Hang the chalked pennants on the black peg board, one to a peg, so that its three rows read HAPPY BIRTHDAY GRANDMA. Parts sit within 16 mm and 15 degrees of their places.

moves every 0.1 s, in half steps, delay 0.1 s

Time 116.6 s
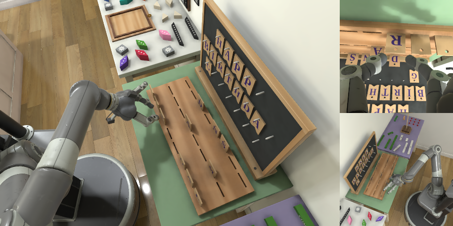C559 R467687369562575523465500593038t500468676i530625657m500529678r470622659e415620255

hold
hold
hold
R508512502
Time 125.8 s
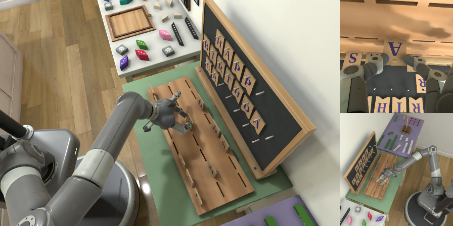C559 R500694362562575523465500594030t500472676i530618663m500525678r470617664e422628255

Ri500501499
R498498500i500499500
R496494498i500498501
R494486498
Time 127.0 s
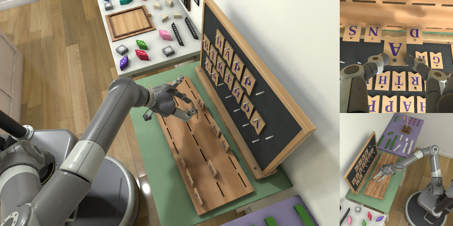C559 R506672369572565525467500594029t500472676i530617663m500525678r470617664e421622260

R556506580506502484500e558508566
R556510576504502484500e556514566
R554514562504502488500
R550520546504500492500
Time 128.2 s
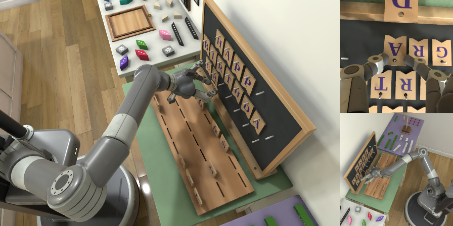C559 R526677389580554526469500595029t500472676i530617663m500525678r470617664e437627279

R516500508
R518500508
R518500504
R520500504e510514508
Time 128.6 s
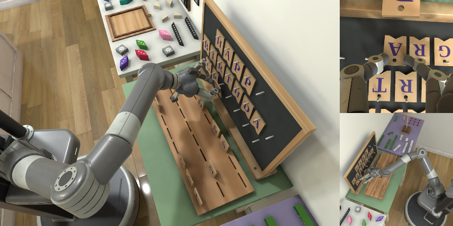C559 R530677390580554526469500595029t500472676i530617663m500525678r470617664e438628281

R520500506m500498500r500505496
R512500504t500500499i500502499m500499500
Rt500498499i500506496m500502500r500505496
R500500500t500496500i500507494m500504500r500505496
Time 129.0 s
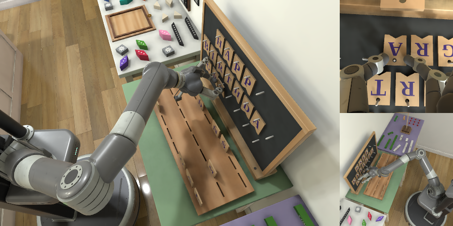C559 R532677391580554526469500595030t500472676i530618662m500525678r470621661e440630282

Rt500496500
Ri500502498m500503500
Ri500505496
R506498502i500505496
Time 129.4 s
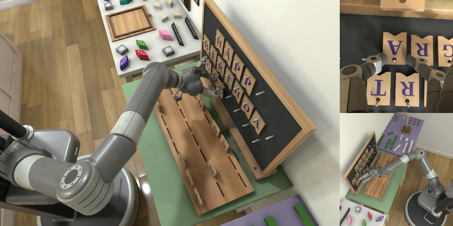C559 R532677391580554526469500595037t500469676i530622660m500529678r470624657e440630282

R510498504
R508500504
hold
R490500496
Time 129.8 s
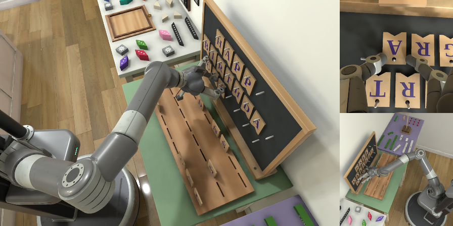C559 R534677392580554526469500595038t500468676i530624658m500529678r470624657e440630283

R476500490
R458498480500500502500
R448500468498500504500e476486460
R458504442496498510500
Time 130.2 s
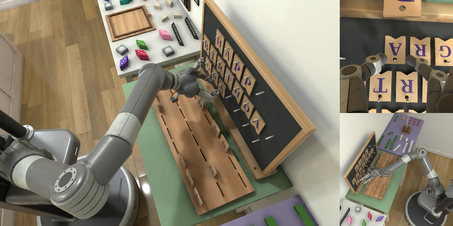C559 R526677388579555526469500595038t500468676i530623658m500529678r470624657e436628278

R476506418494496516500
R486506406494496518500e456498434
R490506404494498520500e458504438
R494508406494498522500e460504444
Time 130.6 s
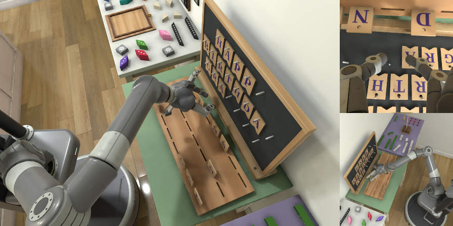C559 R521679368571566525466500594038t500468676i530623658m500530678r470625657e427627263

R494510408494498520500e462502452
R498522424494498516500e474508462
R502532448496498512500e488514476
R504536474e500514490
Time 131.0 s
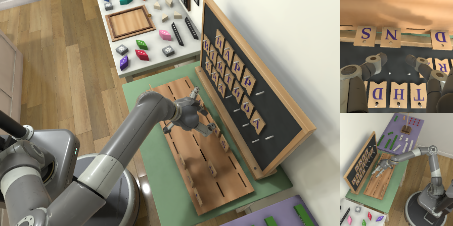C559 R521683352562574524464500593038t500468676i530623658m500530678r470625657e421629254

R504530492498500502500e506512498
R502518500
hold
R500500500
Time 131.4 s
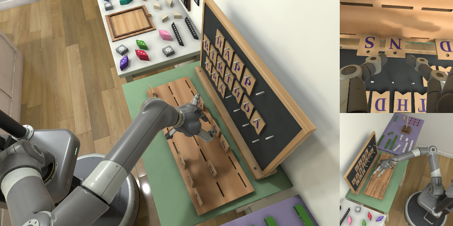C559 R521688351562575524464500593038t500468676i530623658m500530678r470625657e422631254

hold
R502502500
R506510504
R514522506
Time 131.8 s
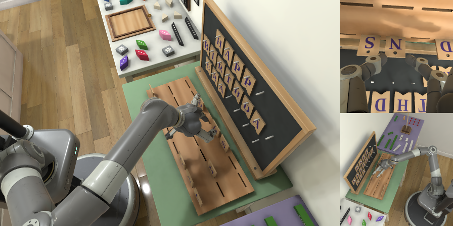C559 R522689352562575523464500593038t500468676i530623658m500530678r470625657e423631255

R518528508
R518524508t500504500m500496500
R518516508t500505500
R516508506m500496500
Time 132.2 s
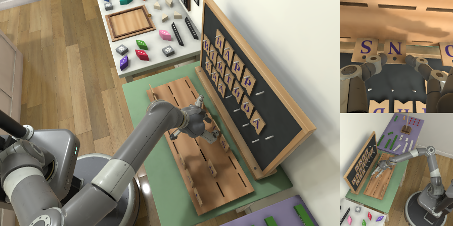C559 R525694353561575523464500593035t500470676i530623658m500528678r470625657e425633256

R508502502t500501500i500501499r500499501
R502500500t500501500i500499501m500498500r500497503
Rt500501500i500501499r500499500
Ri500499500r500499501
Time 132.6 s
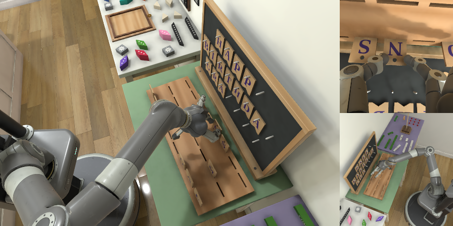C559 R527694354562575523464500593030t500472676i530623659m500525678r470623659e427634258

Ri500499501r500499501
R498500500
Ri500501499r500499500
hold
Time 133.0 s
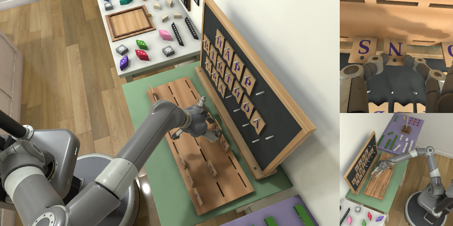C559 R527694354562575523464500593030t500472676i530621661m500525678r470621660e427634257

hold
R498498498i500499501r500497502
R494492498i500497502
R494484498i500498501
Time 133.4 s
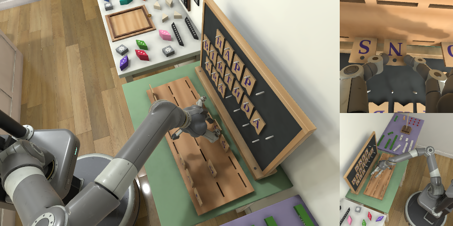C559 R526694354562575524464500593030t500472676i530619662m500525678r470618662e426633257

R498470500502502498500e494494498
R504454500502502494500i500499501e492492498
R508434502504502488500i500499501e488484498
R510420512506502482500e486478500
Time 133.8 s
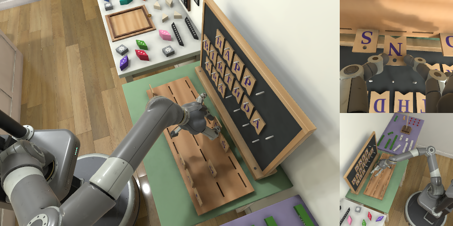C559 R527684354565572524465500594030t500472676i530618663m500525678r470617663e424631257

R502432540508504478500e498480510
R492458568508504474500e512486524
R494490582508504476500e528498536
R504512576506502484500e538510542
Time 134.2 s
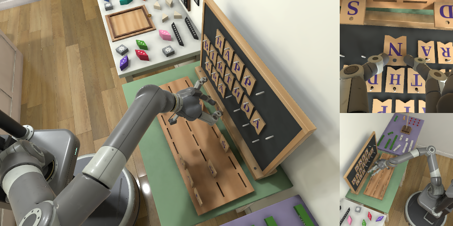C559 R527673366577558526468500595030t500472676i530617663m500525678r470617663e427628261

R520522550504500492500
R526520522
R518510504500500498500
hold
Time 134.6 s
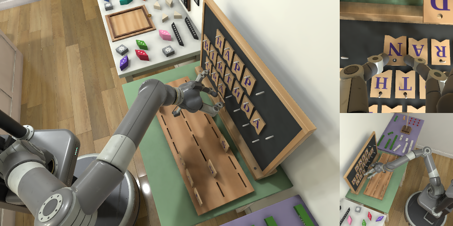C559 R531677373579555526469500595030t500472676i530617663m500525678r470617663e432630267

hold
hold
R510500502
R518500506
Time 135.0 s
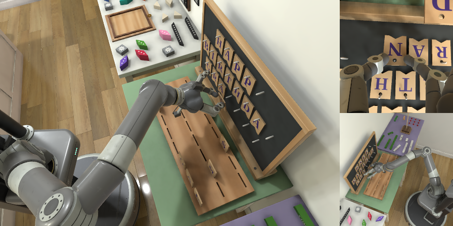C559 R532677373580554526469500595030t500472676i530617663m500525678r470617663e432631267

R520500506
R518500506
R520500506
R520500506
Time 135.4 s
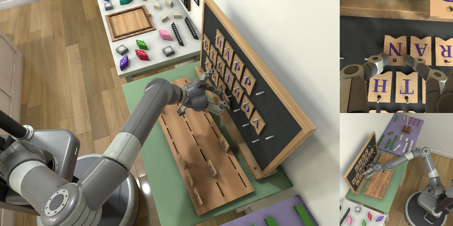C559 R536677375580555526468500595030t500472676i530617663m500525678r470617663e434631269

R512500504t500500499i500502498m500500499r500502499
Rt500498500i500505496m500502500r500505496
Rt500496500i500508494m500504500r500507495
Rr500506495
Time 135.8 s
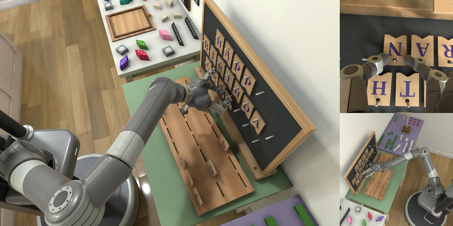C559 R538677375580555526468500595031t500472676i530620661m500526678r470620661e435632271

hold
Rr500501499
R506498502t500499500
R510498504
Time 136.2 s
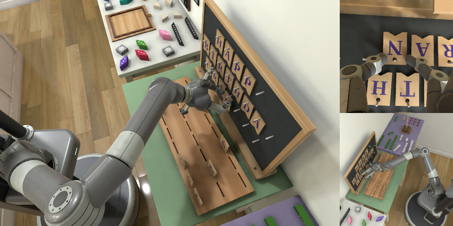C559 R538677375580554526468500595037t500469676i530624657m500529678r470625657e435632271

R510500504
R504500500
R490500496e498504492
R474500492e492500484
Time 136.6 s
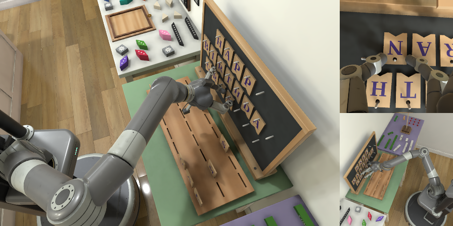C559 R539677376580555526468500595037t500468676i530624657m500529678r470625657e436632271

R456500488e482490478
R442500490498500504500e476482478
R428504508496498514500e480472494
R422508526492496522500e488464514
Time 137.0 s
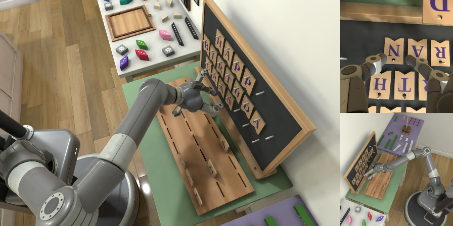C559 R526678375577558526468500595038t500468676i530624657m500529678r470625657e431629267

R420508538490496526500e496462530
R424512544490496528500e504470536
R440524540492496524500
R462536528494498518500
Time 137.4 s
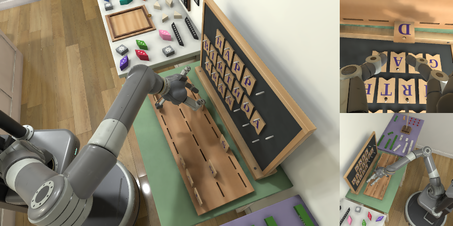C559 R512680382566571524465500594038t500468676i530624657m500529678r470625657e431623272

R484536514
R498530506
R502516502
hold
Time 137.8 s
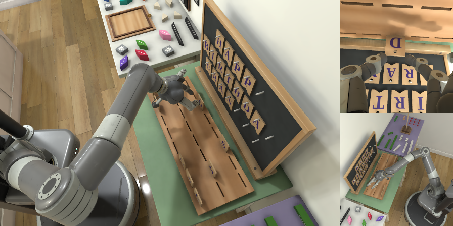C559 R508687385562575523465500594038t500468676i530624657m500529678r470625657e433624276

R500500500
hold
R502502500
R506510502
R512522506
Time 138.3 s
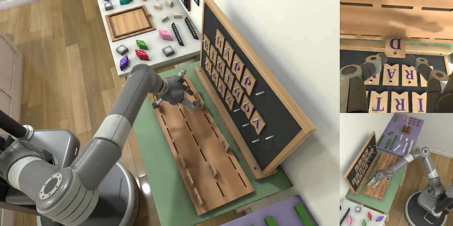C559 R509689385562575523465500594038t500468676i530624657m500529678r470625657e434624276

R518526508e516522506
R520526508t500504500m500496500
R518518506t500505500m500495500
R514508506
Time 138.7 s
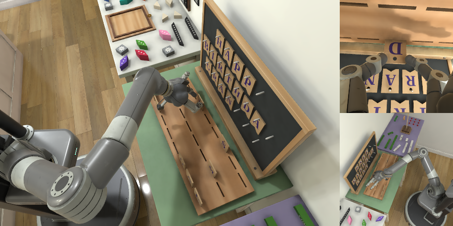C559 R513694387562575523465500594033t500471676i530624657m500527678r470625657e437628278

R508502504t500502500i500498501r500498502
Ri500500499m500499500r500500501
Rt500501499i500498501m500497499r500498502
Ri500497503r500498502
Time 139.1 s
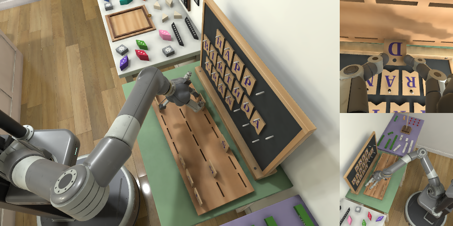C559 R514694387562575523465500594030t500472676i530623658m500525678r470624658e438629279

Ri500498502r500497502
Ri500497503r500498501
Rt500502500i500496503r500499501
R498500498r500497503
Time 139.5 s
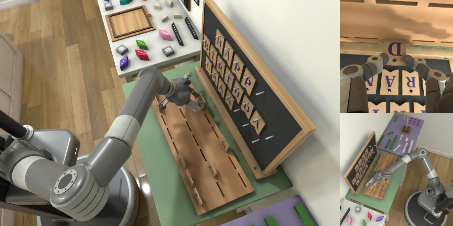C559 R514694387562575523465500594030t500472675i530620661m500525678r470621660e438629279

hold
R498498498i500499501r500499501
R496492498
R494486498
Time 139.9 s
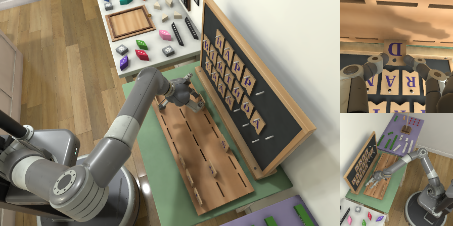C559 R514694387562575523465500594030t500472676i530617663m500525678r470619662e437628279

R498474500
R502460502502500498500e492488498
R508440504502500494500e490484498
R512428500504502490500e486478498
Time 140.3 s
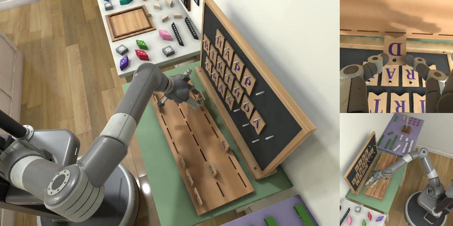C559 R514687387563574524465500594030t500472676i530617663m500525678r470620662e436626278

R520428482504502486500e478478482
R528438458506504482500e472488464
R534466432506504484500e472508442
R536496412506502486500
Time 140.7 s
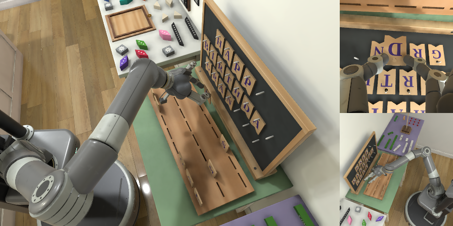C559 R520672379572565525467500594030t500472676i530617663m500525678r470620662e430623271

R540506402506502484500
R540508408504502484500e468536430
R544514428504502488500e484540450
R548520450502502492500e498538470
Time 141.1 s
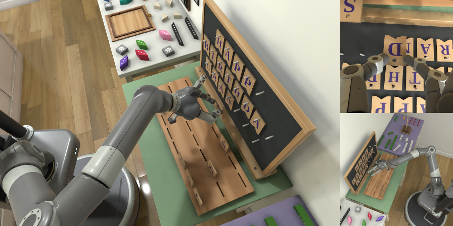C559 R529674359578556526468500595030t500472676i530617663m500525678r470620662e424630257

R542520480e510526494
R530516500500500498500
R516508506
hold
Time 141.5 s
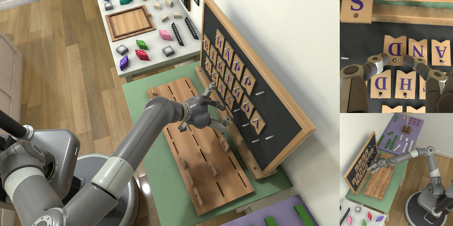C559 R536677357579555527468500595030t500472676i530617663m500525678r470620662e426634256

R500500500
hold
hold
R508500504
R516500506
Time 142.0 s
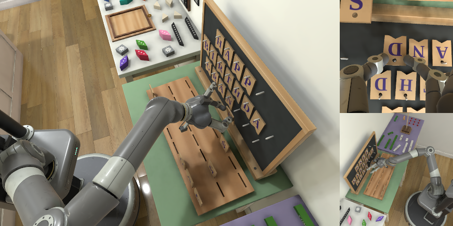C559 R536677357579555526468500595030t500472676i530617663m500525678r470620662e427635257

R520500508
R518498506
R520500506
R520500506
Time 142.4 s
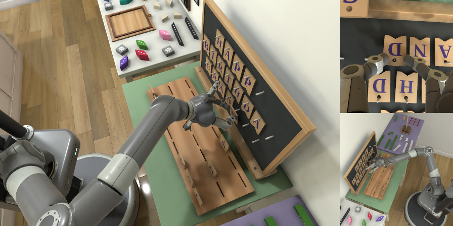C559 R541677359579555526468500595030t500472676i530617663m500525678r470620662e429635260

R512500506t500500499i500502499m500499500r500502498
Rt500498500i500505496m500503500r500504497
Rt500496500i500506494m500505500r500505496
hold
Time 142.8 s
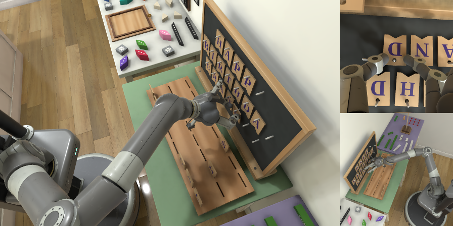C559 R543677360579555526468500595031t500471676i530620661m500526678r470621660e430635261

Ri500505496
hold
R506500502r500502498
R510500502i500504496
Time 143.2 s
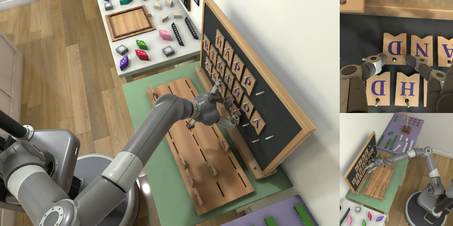C559 R543677360579555526468500595038t500469676i530621660m500530678r470623659e430635261

R510500502
Ri500503497
R488500498i500504496r500503497
R472500490i500503497e486500480
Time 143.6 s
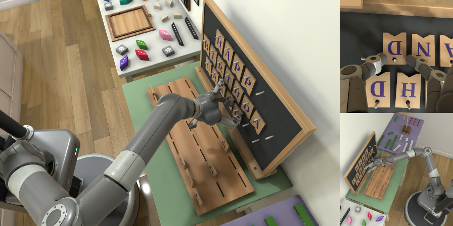C559 R544677360579555526468500595038t500468676i530622660m500530678r470623659e431635262

R454498478i500504496e472496466
R442500466500500502500e458490456
R442502444498500508500e446486450
R450504424496498512500e438486446
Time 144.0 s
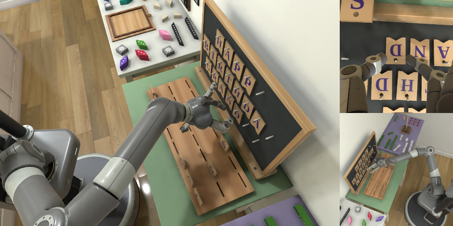C559 R534677354579556526468500595038t500468676i530621660m500530678r470622659e422634253

R454506412496498516500e434490446
R456504408494498516500e434492450
R458506408494496516500e434496454
R460506410496496516500e434498458
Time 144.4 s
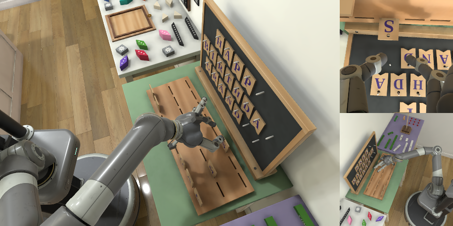C559 R523678335572564525467501594038t500468676i530621660m500530678r470622659e407632241

R458506410496498516500e436498464
R460506412494498516500e440500468
R468518426494498514500e454504476
R480532444496500512500e472512482
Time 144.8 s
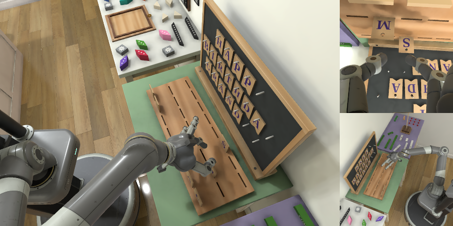C559 R514680316565573524465500594038t500468676i530621660m500530678r470622659e394633234

R492536470e490514490
R502532492e502510496
R502518502
hold
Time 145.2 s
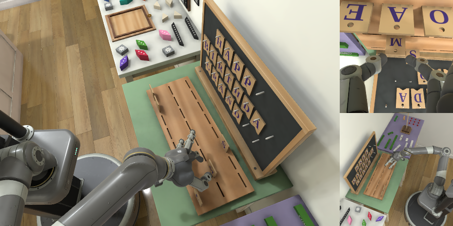C559 R513687310562575523465500594038t500468676i530621660m500530678r470622659e393635232

R500500500
hold
R502502500
R506510502
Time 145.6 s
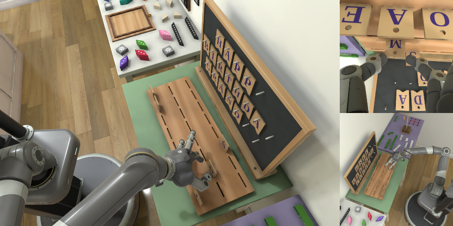C559 R513688310562575523465500594038t500468676i530621660m500530678r470622659e394635232

R514522506
R518526508
R520526508t500504500i500503497m500496500r500502498
R518516508500498500500t500505500m500495500
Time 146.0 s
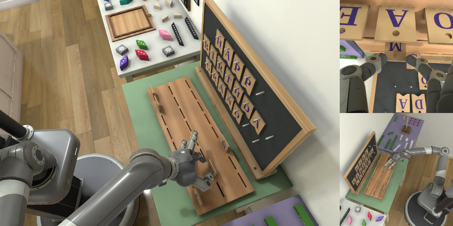C559 R516692311561575523465500594038t500468676i530621660m500530678r470622659e398637233

R514510506
R508502504t500501500i500503497r500502498
Rt500501500i500502498m500498500r500501499
Ri500501499r500500499
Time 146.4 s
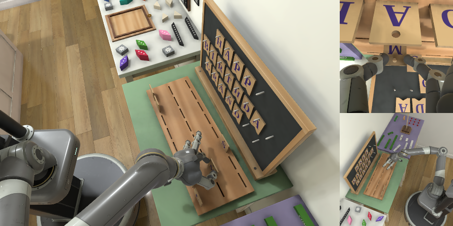C559 R519694313561576524464500593030t500472676i530620661m500526678r470621660e400637234

hold
Rm500498499r500501499
R498500498i500502498
hold
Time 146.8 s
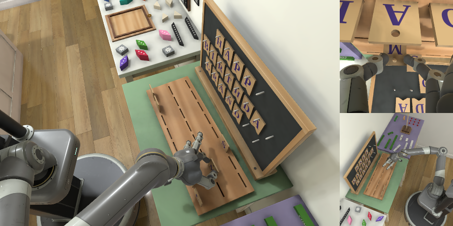C559 R519694313561576523464500593030t500472676i530618663m500525678r470617664e400637234

hold
R498500500
R498498500
R496492500
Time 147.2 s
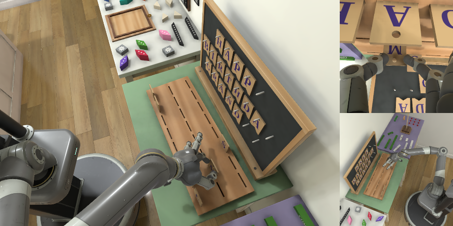C559 R518694312561576523464500593030t500472676i530616665m500525678r470617664e399637234

R494486498
R496476498500500498500e494498498
R502466502502502496500
R510452504502502494500
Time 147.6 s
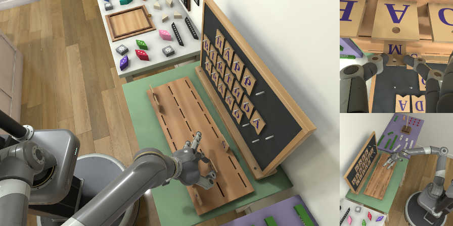C559 R518690312562575524464500593030t500472676i530616665m500525678r470617664e398636234

R514436506504502490500
R520428516506502486500e502488506
R528428530506502484500e514490512
R538458556506502484500e534496520
